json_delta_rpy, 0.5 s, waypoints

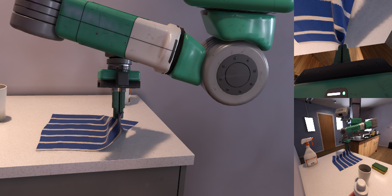R 221 270 1001, -25 -11 -96, 51 -86 -4, 2. Base. Camera -661 20 1306, 95 19 -27, 21 -97 7

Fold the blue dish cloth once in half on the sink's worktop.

{"arm": {"position": {"x": -17.8, "y": 59.2, "z": 16.1}, "rotation": {"roll": -9.7, "pitch": 13.6, "yaw": -16.7}, "grip": 0.00}, "base": {"forward": 0.3, "left": -0.5, "turn_left": 0.0}}
